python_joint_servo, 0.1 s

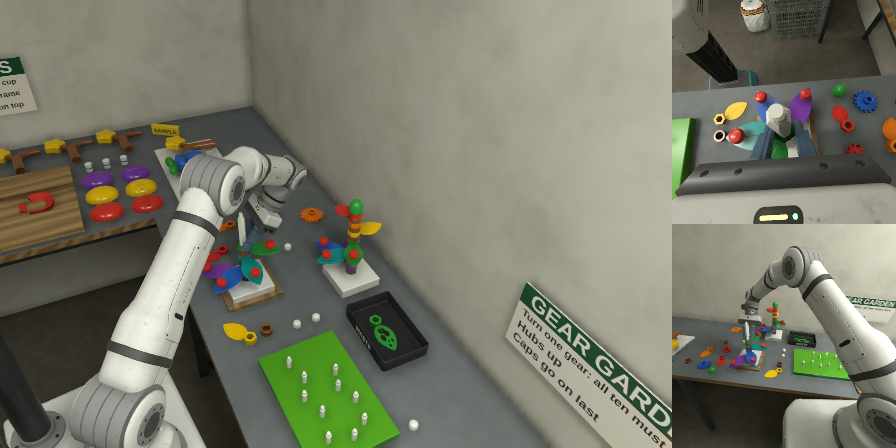R joints -36 51 72 23 85 34, 466 408 157, -58 6 -81, 10 99 0, 28. Torso joints 516. Base. Camera 65 -543 1037, 46 63 -62, 83 -56 4
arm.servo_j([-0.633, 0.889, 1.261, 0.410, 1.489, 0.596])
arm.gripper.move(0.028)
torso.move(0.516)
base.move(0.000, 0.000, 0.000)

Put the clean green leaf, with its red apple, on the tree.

arm.servo_j([-0.634, 0.886, 1.267, 0.410, 1.480, 0.593])
arm.gripper.move(0.046)
